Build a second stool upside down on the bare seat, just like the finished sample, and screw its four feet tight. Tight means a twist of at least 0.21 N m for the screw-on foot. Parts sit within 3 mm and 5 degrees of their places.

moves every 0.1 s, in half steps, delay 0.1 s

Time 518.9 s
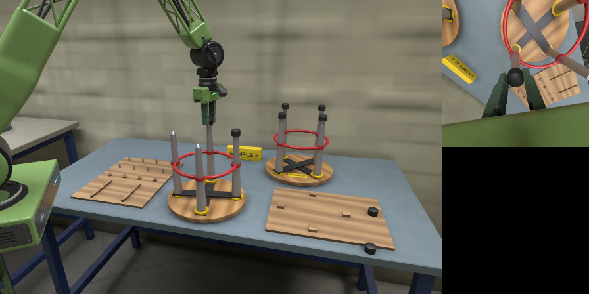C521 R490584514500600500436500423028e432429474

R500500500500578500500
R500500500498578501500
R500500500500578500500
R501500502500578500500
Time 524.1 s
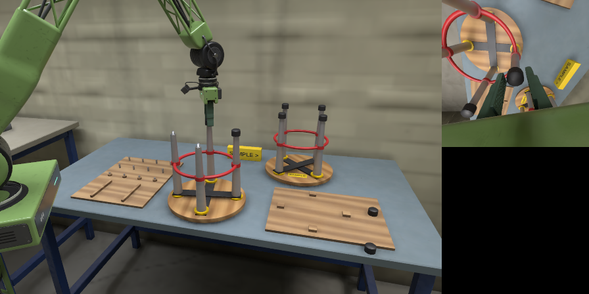C521 R490584514500600500465500594038e432430474

R500500500500422500500
R500500500500422500500
R500500500500422500500
R500500500500422500500
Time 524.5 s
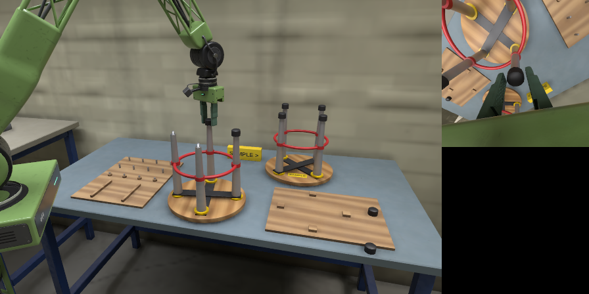C521 R490584514500600500422500563038e432430474

R500500500500422500500
R500500500500422500500
R500500500500420500500
R500500500500420500500
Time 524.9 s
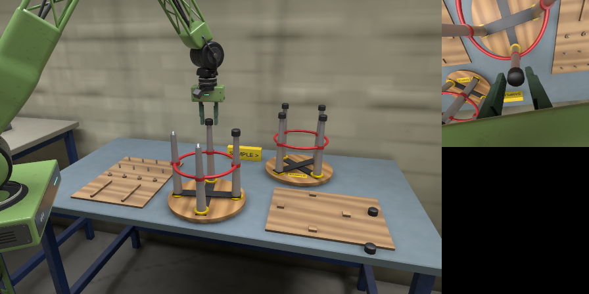C521 R490584514500600500400500507038e432430474

R500500500500422500500
R500500500500422500500
R500500500500422500500
R500500500500422500500
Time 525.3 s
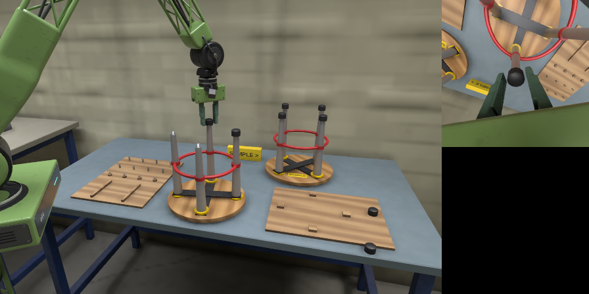C521 R490584514500600500414500448038e432430474

R500500500500422500500
R500500500500422500500
R500500500500422500500
R500500500500422500500
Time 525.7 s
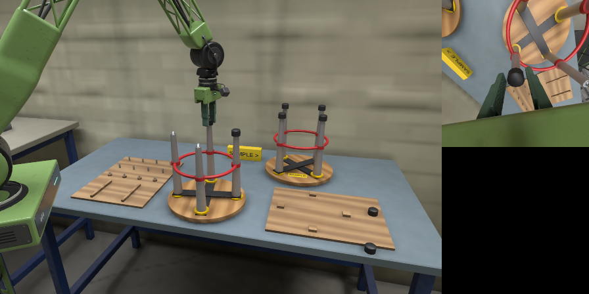C521 R490584514500600500459500409038e432430474

R500500500500422500500
R500500500500422500500
R500498500500426500500
R500498500500452500500
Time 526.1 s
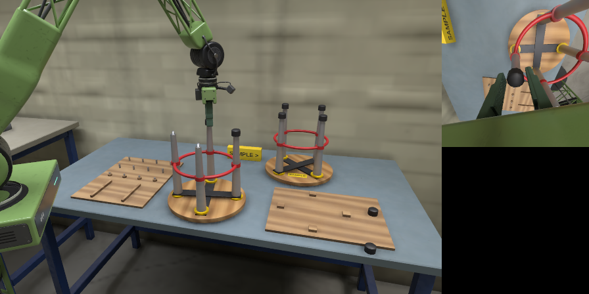C521 R490584514500600500518500402038e432430474

R500500500500482500500
hold
hold
R499500498500502500485
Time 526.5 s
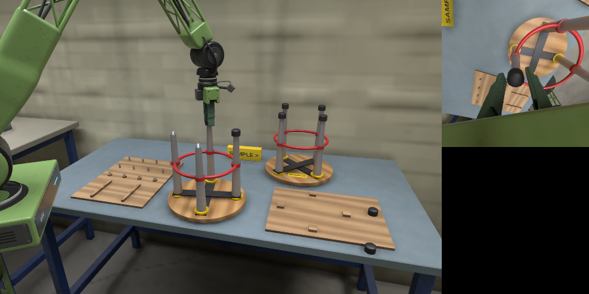C521 R490584514500600500533500405038e432430474

hold
R500500500
hold
R500500500500504500500
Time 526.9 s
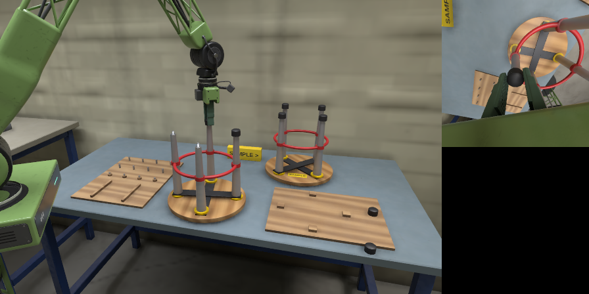C521 R490584514500600500532500405029e432430474

R500500500500530500492
R500500500500560500500
R500500500500576500500
R500500500500580500500
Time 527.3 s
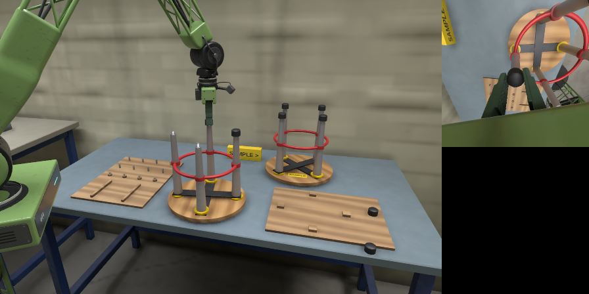C521 R490584514500600500493500400029e432430474

R500500500500578500500
R500500500500578500500
R500500500500578500500
R500500500500578500500
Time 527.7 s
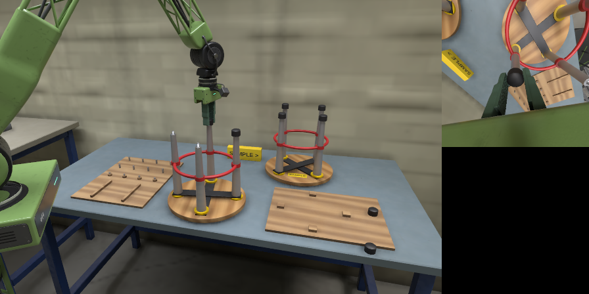C521 R490584514500600500444500417029e432430474

R500498500500578500500
R500500500500578500500
R501500502500580500500
R501500502500580500500
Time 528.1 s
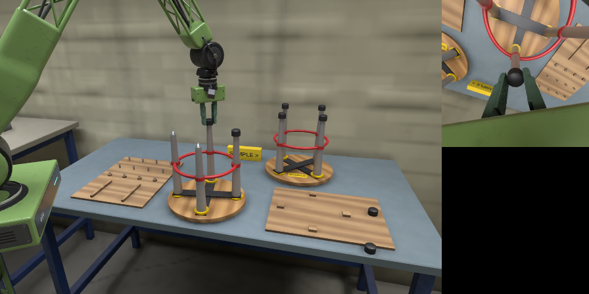C521 R490584514500600500407500464029e432430474

R501500502500578500500
R502500501500578500500
R502500501500578500500
R502500501500578500500
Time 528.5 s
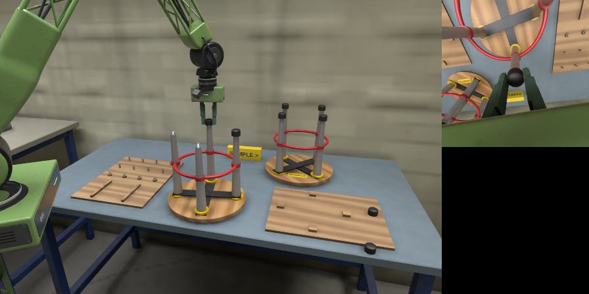C521 R490585514500600500405500532029e432430474

R502500501500578500500
R502500501500578500500
R502500501500580500500
R502500501500580500500
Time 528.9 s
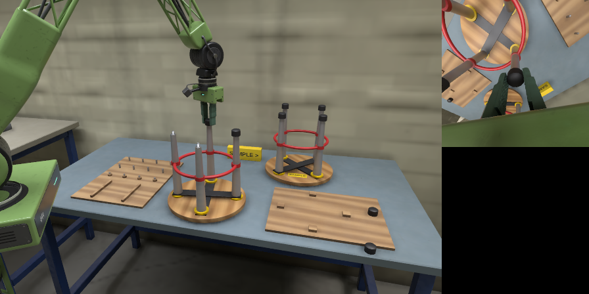C521 R490585514500600500434500575029e432430474

R502500501500578500500
R502500501500578500500
R502500501500578500500
R502500501500578500500
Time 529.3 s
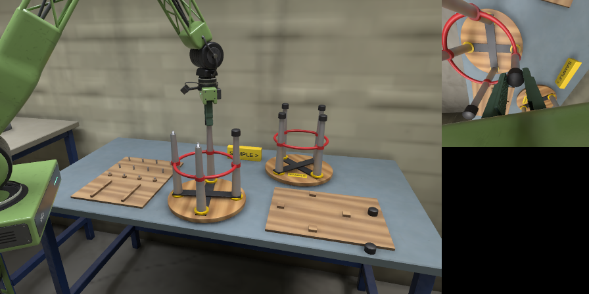C521 R490585514500600500497500600029e432430474

R502500499500578500500
R502500499500578500500
R502500499500580500500
R502500499500580500500
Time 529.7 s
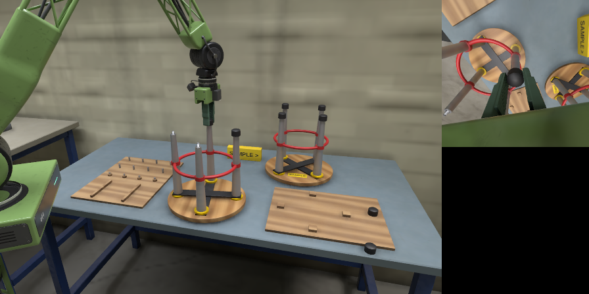C521 R490585514500600500555500583029e432430474

R502500499500578500500
R502500499500578500500
R502500499498578501500
R502500499498578501500
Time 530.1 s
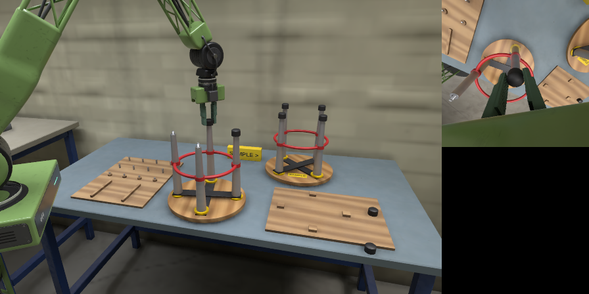C521 R490585514500600500593500537029e432430474

R502500499500578500500
R502500499500578500500
R502500499500580500500
R502500499500580500500
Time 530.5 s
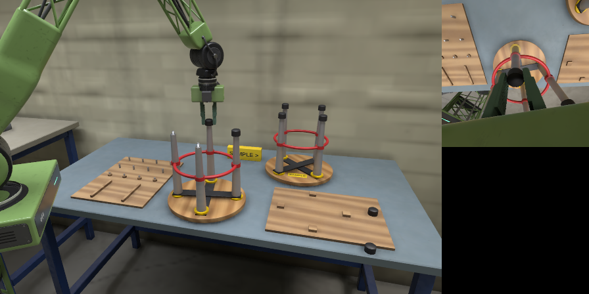C521 R490585514500600500599500485028e432430474

R502500499500578500500
R502498499500570500515
R502498499500542500510
hold
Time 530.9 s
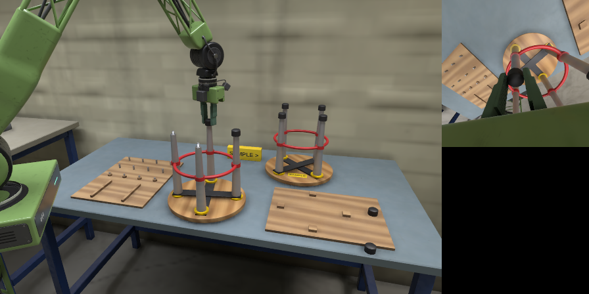C521 R490585514500600500577500436034e432430474

hold
R498502501500492500500
R499502498500462500500
R500500500500434500500
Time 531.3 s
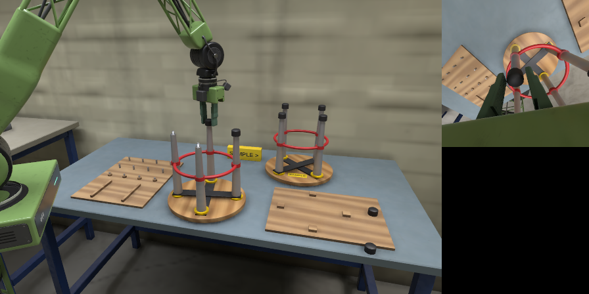C521 R490585514500600500579500439039e432430474

R500498500500424500500
R500500500500422500500
R500500500500420500500
R500500500500420500500
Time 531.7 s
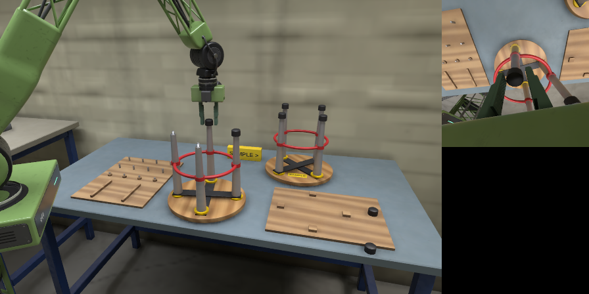C521 R490585514500600500600500501039e432430474

R500500500500422500500
R500500500500422500500
R500500500500422500500
R500500500500422500500
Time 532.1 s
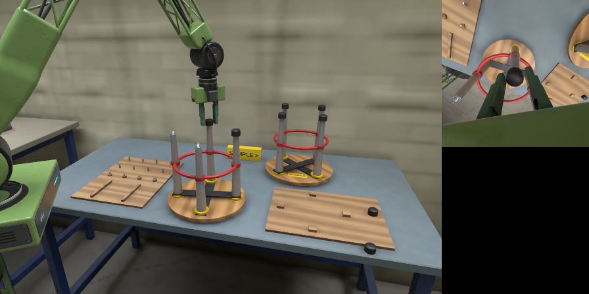C521 R490585514500600500581500558039e432430474

R500500500500422500500
R500500500500422500500
R500500500500422500500
R500500500500422500500
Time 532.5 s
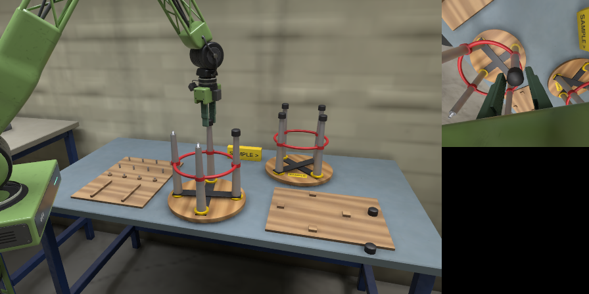C521 R490585514500600500541500591039e432430474

R500500500500422500500
R500500500500422500500
R500500500498422501500
R500500500498422501500
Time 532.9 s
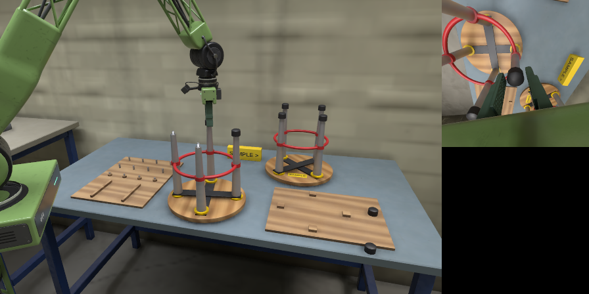C521 R490585514500600500481500598039e432430474

R500500500500422500500
R500500500500422500500
R500500500500420500500
R500500500500420500500
